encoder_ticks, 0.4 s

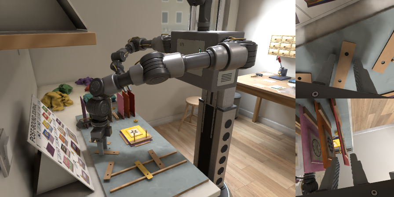R joints 78 81 -97 121 -38 32 44, 370 -299 979, -1 82 -57, -100 -1 0, 22. L joints 88 -10 -129 41 -61 27 -67, 641 57 850, 0 0 -100, -57 -82 0, 36. Torso joints 764. Base. Camera 790 785 1371, -43 -83 -36, -88 47 -1
2930,2973,948,3420,1610,2414,2554,22,3046,1934,581,2510,1356,2350,1290,36,764,0,0,2048

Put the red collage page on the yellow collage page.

2923,2967,947,3423,1619,2403,2557,22,3037,1929,573,2496,1363,2352,1288,36,764,0,0,2048
